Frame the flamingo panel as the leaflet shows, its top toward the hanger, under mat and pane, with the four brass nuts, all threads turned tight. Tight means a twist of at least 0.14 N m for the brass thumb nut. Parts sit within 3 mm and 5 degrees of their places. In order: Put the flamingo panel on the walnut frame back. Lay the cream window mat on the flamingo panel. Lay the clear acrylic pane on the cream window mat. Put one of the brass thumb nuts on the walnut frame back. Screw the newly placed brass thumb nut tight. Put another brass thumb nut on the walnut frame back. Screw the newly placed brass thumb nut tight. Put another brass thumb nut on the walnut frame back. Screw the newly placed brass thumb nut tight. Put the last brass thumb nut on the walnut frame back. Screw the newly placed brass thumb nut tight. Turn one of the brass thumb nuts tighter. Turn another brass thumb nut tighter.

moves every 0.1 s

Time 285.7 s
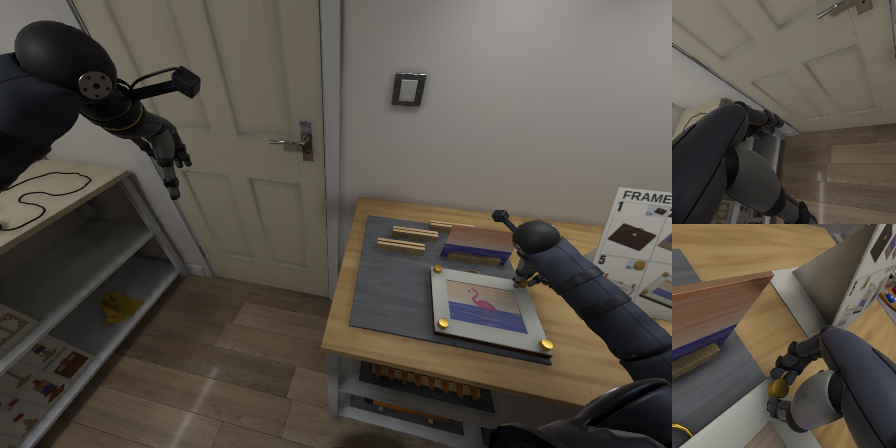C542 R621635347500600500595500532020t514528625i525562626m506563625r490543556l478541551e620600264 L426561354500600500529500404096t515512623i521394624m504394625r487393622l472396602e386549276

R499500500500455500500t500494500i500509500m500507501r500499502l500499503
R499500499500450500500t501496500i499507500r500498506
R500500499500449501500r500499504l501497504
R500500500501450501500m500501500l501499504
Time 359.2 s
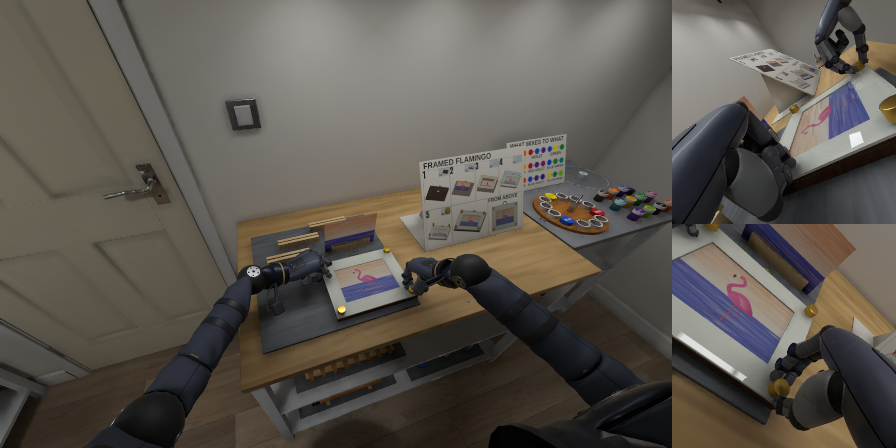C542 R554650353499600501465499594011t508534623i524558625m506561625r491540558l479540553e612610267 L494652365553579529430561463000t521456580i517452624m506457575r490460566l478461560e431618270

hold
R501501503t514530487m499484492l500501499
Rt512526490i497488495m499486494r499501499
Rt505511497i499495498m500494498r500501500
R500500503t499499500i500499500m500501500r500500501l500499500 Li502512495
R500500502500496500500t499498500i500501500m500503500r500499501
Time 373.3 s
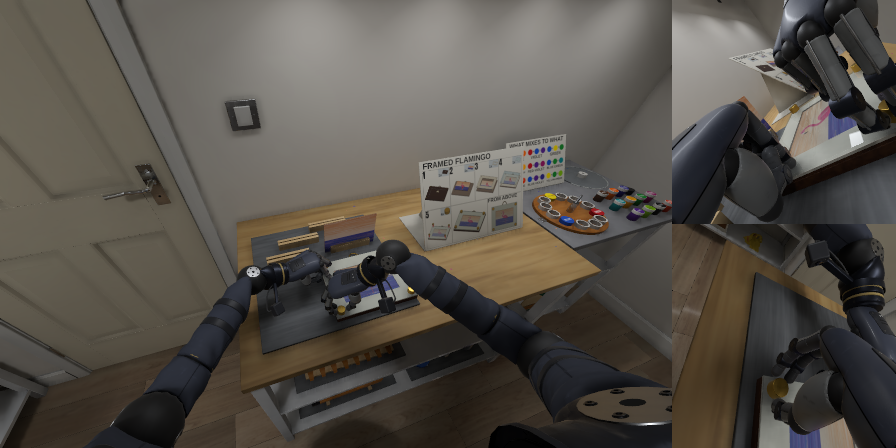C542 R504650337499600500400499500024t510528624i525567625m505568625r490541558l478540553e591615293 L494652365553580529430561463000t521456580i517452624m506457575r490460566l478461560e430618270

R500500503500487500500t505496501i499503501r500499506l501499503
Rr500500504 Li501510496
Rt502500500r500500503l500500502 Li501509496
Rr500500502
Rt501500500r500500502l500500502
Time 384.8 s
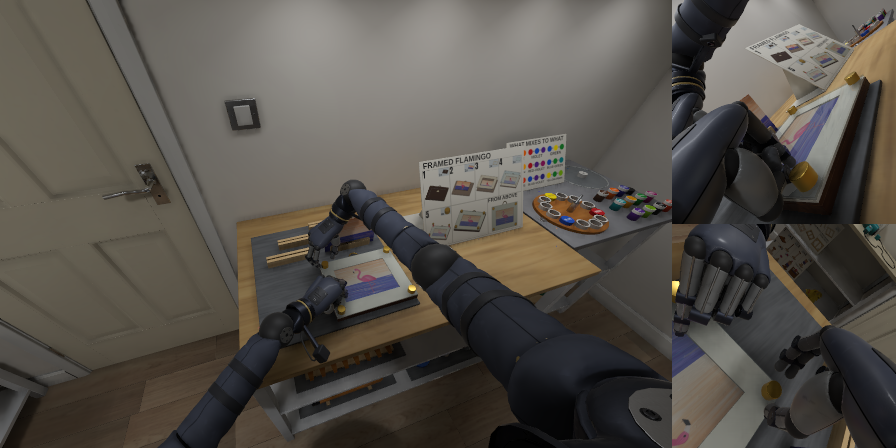C542 R492647375500600500416500446036t515521624i523573625m506572625r490540566l479539559e547593324 L505652347541579546447561441000t521456580i517451625m506457575r490460566l478461560e430632246

R499512502 Li502512495
R500507502 Li502511495
Li502511496
Li502512495
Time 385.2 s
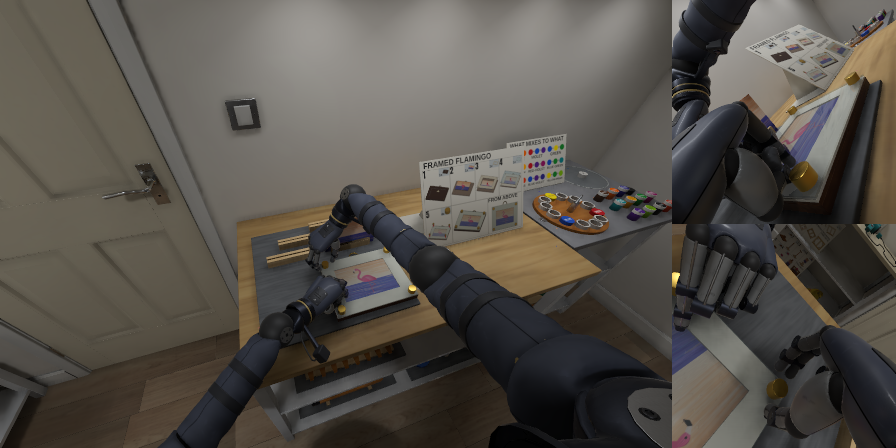C542 R492649375500600500416500446036t515521624i523573625m506572625r490540566l479539559e546593324 L506652347541579546447561441000t521456580i517451625m506457575r490460566l478461560e430632246

hold
R500502502t500505500i500497500m500496500 Li503515493
Ri500496500
R500503503t500505500i500496500m500496500
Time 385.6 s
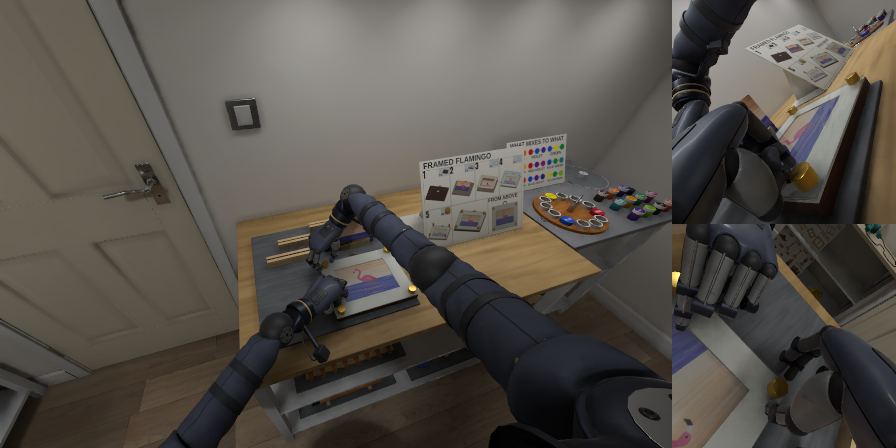C542 R492650375500600500416500446029t515525624i523569625m506569625r490540566l479539559e546594324 L506652347541579546447561441000t521456580i517451625m506457575r490460566l478461560e430632246

Rt500504500i500496500m500496500 Li503516493
Rt500504500i500496500m500496500
R500502502t500504500i500496500m500496500 Li503514494
R500503502t500504500i500496500m500496500 Li503515493
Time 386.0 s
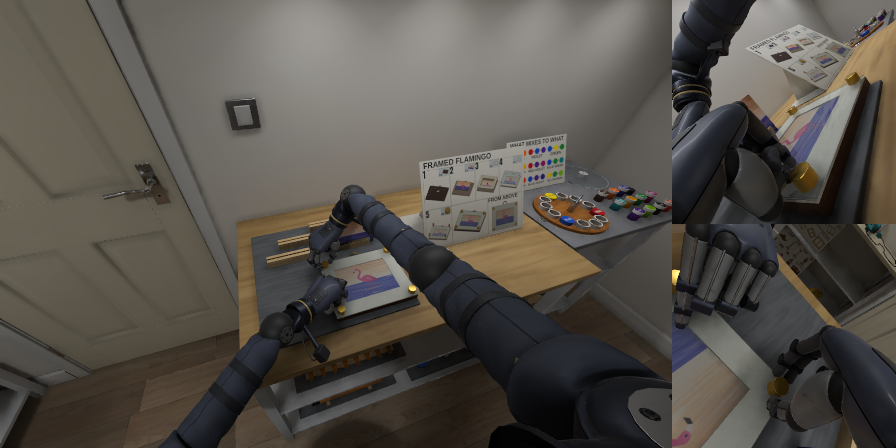C542 R492650375500600500416500446019t515530624i523565625m506564625r490540566l479539559e546593324 L506652347541579546447561441000t521456580i517452625m506457575r490460566l478461560e430632246

Rt500504500i500496500m500496500 Li503514493
R500502502500501500500t500504500i500496500m500495500
Rt500505498i500498499m500498499 Li503515494
Rt502516495i499493498m500493497r500501498l500501499
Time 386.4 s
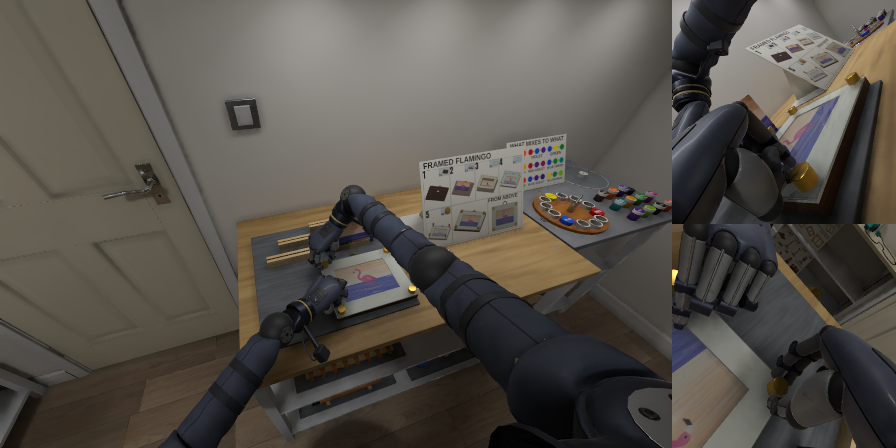C542 R492650375500600500415500447016t515532624i524562625m506562625r490540566l479539559e546594324 L506652347541579546447561441000t521456580i517452625m506457575r490460566l478461560e430632246

Rt503527489i498488495m499488494r500500497l500500497
R500502502500503500500t503529487i498486495m499486493l501500497 Li503513494
R499502502500517500500t503529488i498485495m499485493r500500497l501500497 Li502512494
R499502502499533500500t503528488r500500497 Li502513494
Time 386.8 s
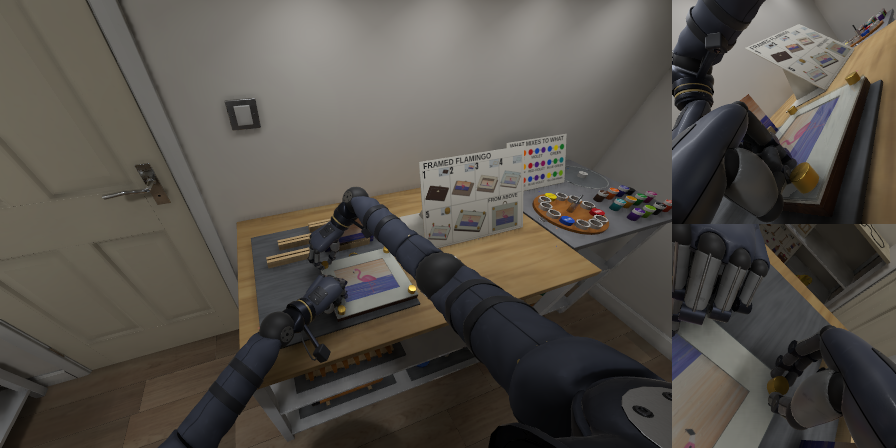C542 R492650375500600500408500462012t515534624i525561625m506561625r491540562l479539555e550597322 L505652348541579546447561441000t521456580i519454624m506457575r490460566l478461560e430632246

R500502502500543500500r500500497l500500498 Li502513494
R500502502500546500500i497487495r500500497l500500498 Li499511494
R499502502500534501500 Li500512494
R499501503500515501500t506529487r499501497l500501498 L501518498
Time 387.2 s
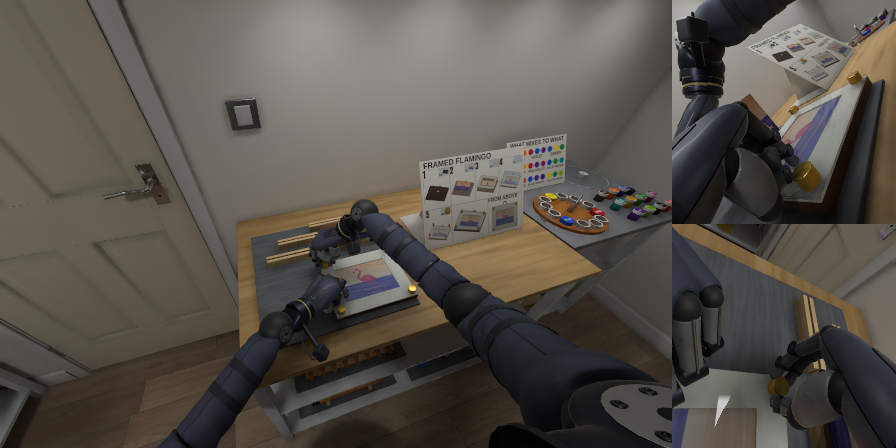C542 R492650375500600500401500515012t513534624i525560625m506561625r491540559l479539553e563608313 L506652348541579545447561441000t521456580i519452625m506457575r490460566l478461560e430631246

Li498512495
Li503513494
Li503514494
Rt504518494i498492497m500491496r500501499l500501500
Rt501503499i500499499m500498499r500501500l500501500 Li503513494
R499500503500498500500t500499500i500501500m500501500r500499500l500499500
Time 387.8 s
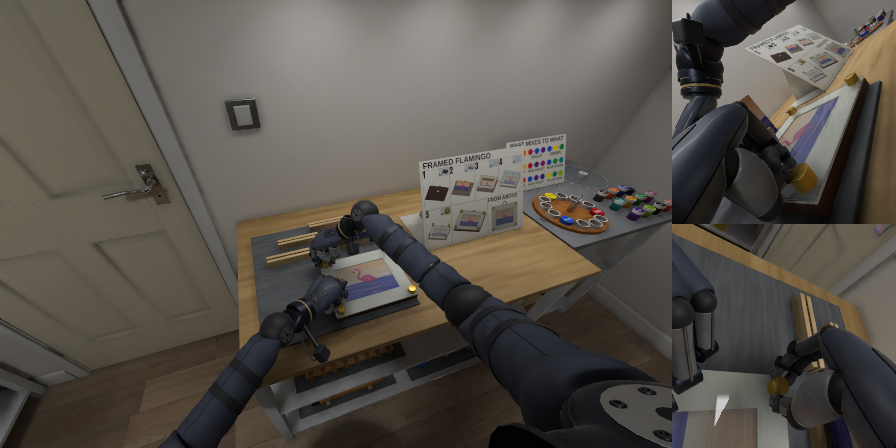C542 R492650375500600500401500516013t514533624i525561625m506562625r490541557l478541552e563609313 L506652347541579545447561441000t521456580i517453624m506457575r490460566l478461560e430632246

R499500502500494500500t500498500i500502500m500503500r500499500l500499500 Lt500499500
R500500502500487500500t500497500i500503500m500504500
R500500502499476500500t500494500i500505500m500506500r500500501l501500501
R500500502499473500500i499506500m500504500r500500504l501499502
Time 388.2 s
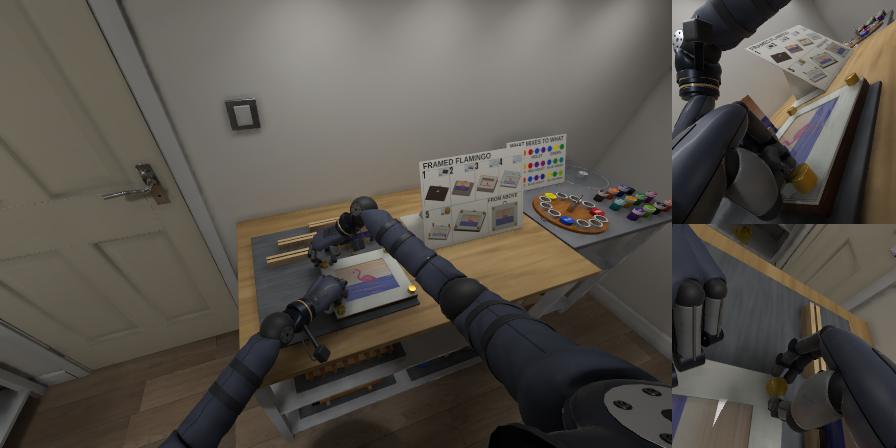C542 R492650375500600500400500495022t514529624i526565625m506566625r490540557l478540552e560605316 L506652347541579545447561441000t521455580i517452624m506457575r490460566l478461560e430632246

R500501502500484500500t501496500i499503500r500499504l501499505
Rt501499500i499501500r500500506 Lt500501500
Li502512494
R500501502r500501503l500500502
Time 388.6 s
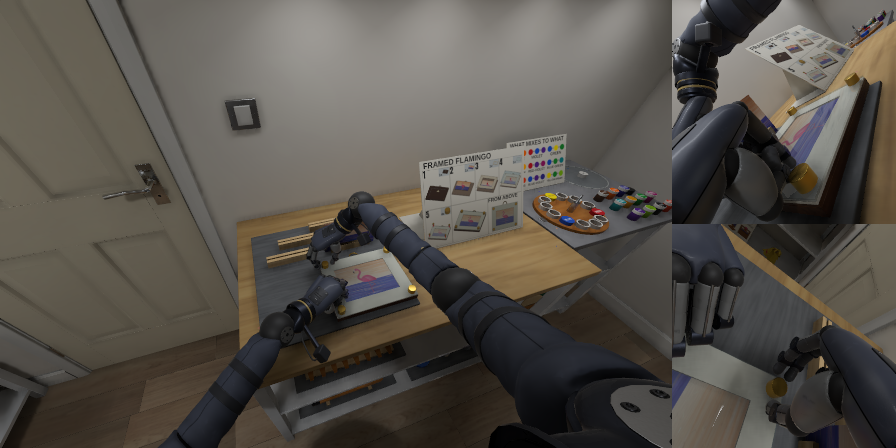C542 R492650375500600500402500481028t514525624i524568625m506568625r490540564l479539557e557603318 L505652348541579546447561441000t521456580i519452625m506457575r490460566l478461560e430632246

Rt501505500i499496500m500496500r500500502l500500503 Li501513494
R500502502 Li495513494
R501502501i500496500m500496500r500500501 Li496515493
R501503502t500503500i500496500m500496500 Li497513494
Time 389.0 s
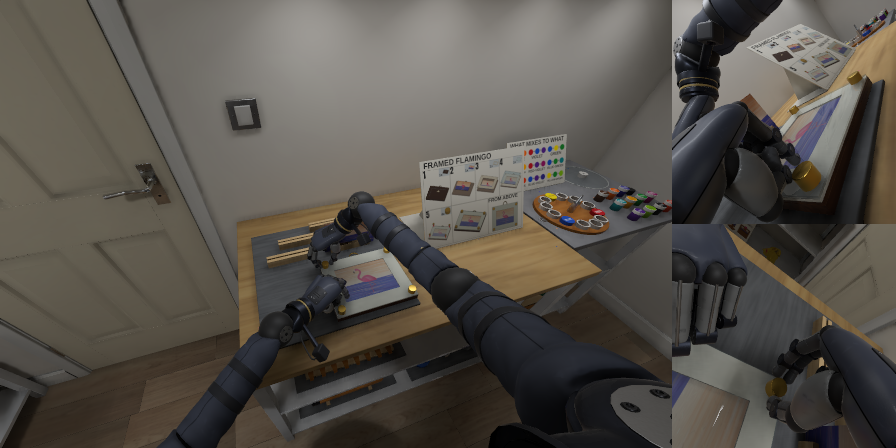C542 R492650375500600500402500481020t515530624i524564625m506564625r490540566l479539560e557603318 L505652348541579546448562441000t521456580i523452625m506457575r490460566l478461560e430631246

Rt500503500m500496500
R500503502t500503500i500501500m500496500 Li500514493
R500503502i500499500m500499500 Li497513494
Rt501514496i499493498m500495498r500500498l500501498 Li500514494
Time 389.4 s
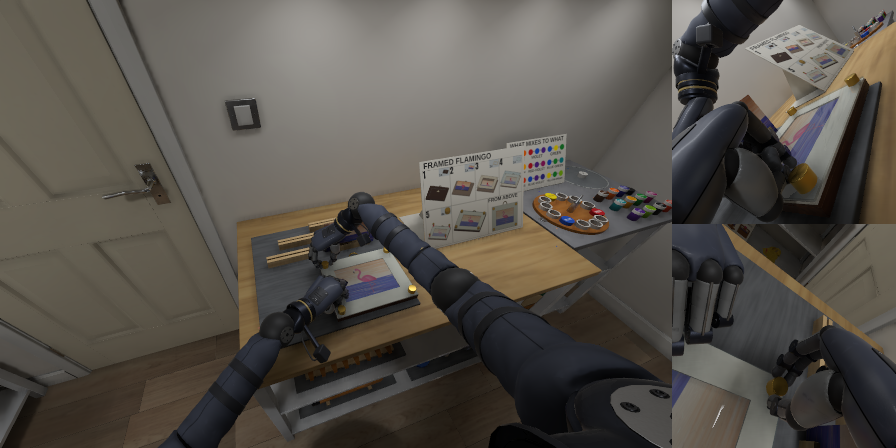C542 R492650375500600500402500481017t515531624i524564625m506562625r490540566l479539560e557603318 L506652347542579545447561441000t521456580i517452624m506457575r490460566l478461560e430632246

Rt502518493i498490497m499492496r500500497l501500497 Li503512494
R500502502499501500500t502518494m499491496r500500497l501500497
R500502501499508500500t503518493i498490497r500500497l501501497 L498517500t500499500
R500502502500526500500r500500497l501500497 Li503511495
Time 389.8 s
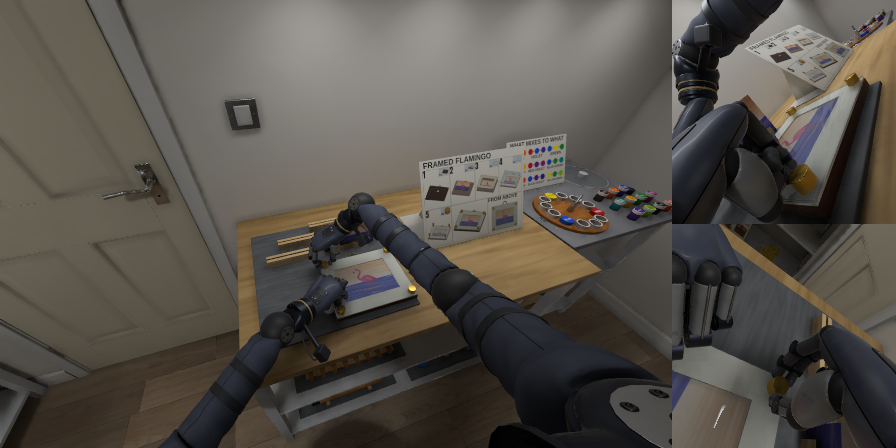C542 R492650375500600500401500486013t514533624i523562625m506561625r490540562l479539556e558604317 L506652347541579545447561441000t521457580i518455624m506457575r490460566l478461560e430632246

R500502502500542500500m500492496r500500497l500500498 Li501508496
R500502502500548500500t503519493m500491496r500500497l500500498
R499502502500541500500t504519493r500501497l500500498 Li502510495
R499501502500523500500t505521492i498489496l500501498 L498517500i502511495
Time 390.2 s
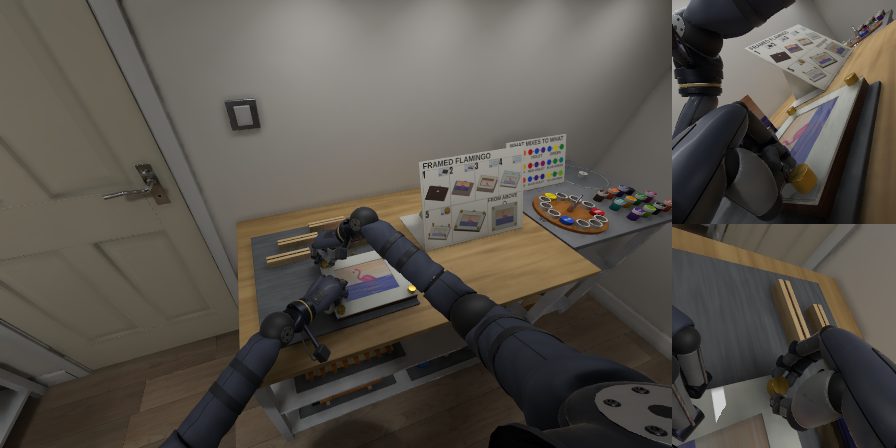C542 R492650375500600500411500546013t513534623i524561625m506561624r490540559l479540553e567612309 L506652347541579545447561441000t521455580i517452624m506457575r490460566l478461560e430632246

Rt506520493i498490497r500501498 Li501510496
Rt507522491i498489496m500490495l500501499
Rt507525489i498488495m500489494r499501499l500501499 Li502511495
Rt505516495i498492498m500493497r500501499 Li503513494
Rt501502500i499499500m500499500r500500501l500500501 Lt500501500
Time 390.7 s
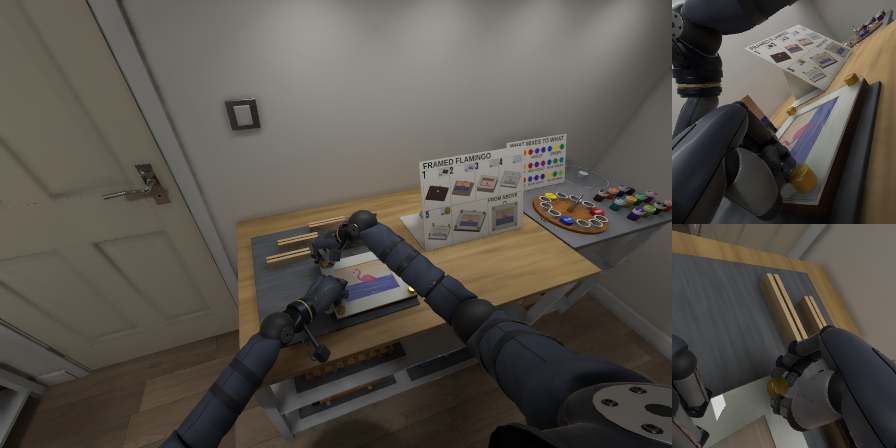C542 R492650375500600500414500552013t512533623i524561625m506560624r490542557l478541551e567613308 L506652347541579545447561441000t521455580i517453624m506457575r490460566l478461560e430632246

R499500502500498500500t500499500i500501500m500501500l500499501 Li503512494
R499500502500494500500t500498500i500503500m500503500
R500500502500487500500t500497500i500504500m500504500 Li502512495
R500500502499476500500t501496500i500505500m500505500r500499501l501500501 Li501510496
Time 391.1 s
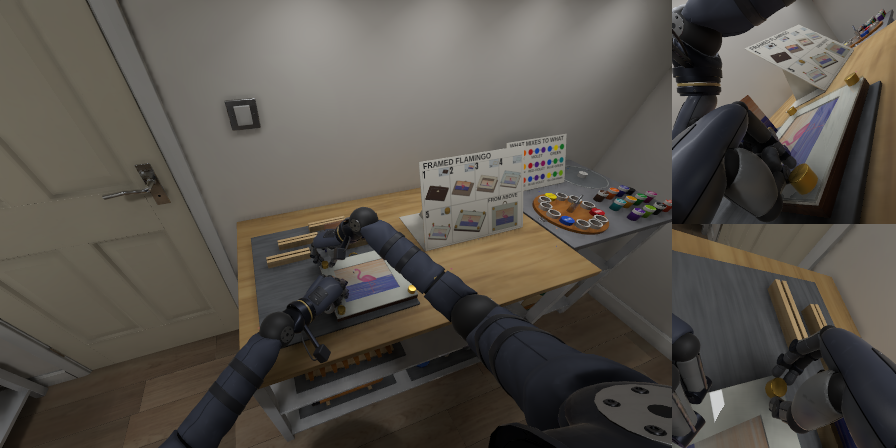C542 R492650375500600501408500538020t512529624i524565625m506564625r490541558l478540552e567612309 L505652347541579546447561441000t521456580i519452625m506457575r490460566l478461560e430632246

R500501502499474500500t502496500i500503500r500500502l501499504 Li502511495
R500501502500484501500i500502500m500503500r500500502 Li502514493
Rr500501504
Rt501499500r500500504l500500502 Li503514494
